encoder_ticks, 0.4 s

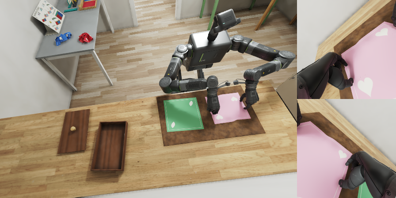R joints 94 35 -68 109 -124 95 -115, 542 -107 18, 0 0 -100, 100 2 0, 34, tips 15 10 124, 15 75 125, 6 43 67, -10 40 60, -21 40 54. L joints 107 38 -85 110 63 -86 73, 539 114 18, 0 0 -100, -100 -1 0, 28, tips 15 -17 124, 15 -77 125, 6 -44 68, -10 -40 60, -21 -40 54. Torso joints 178. Base. Camera 931 -512 981, -50 -3 -86, 12 99 -11
3114,2442,1270,3291,635,3128,744,34,15,10,124,15,75,125,6,43,67,-10,40,60,-21,40,54,3264,2481,1083,3303,2765,1071,2876,28,15,-17,124,15,-77,125,6,-44,68,-10,-40,60,-21,-40,54,178,0,0,2048

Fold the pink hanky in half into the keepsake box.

3111,2443,1267,3291,632,3127,744,11,16,24,123,16,67,124,6,45,63,-10,41,57,-21,41,52,3262,2480,1081,3303,2766,1071,2875,11,15,-29,123,16,-64,124,6,-44,64,-10,-41,57,-21,-41,52,177,0,0,2048
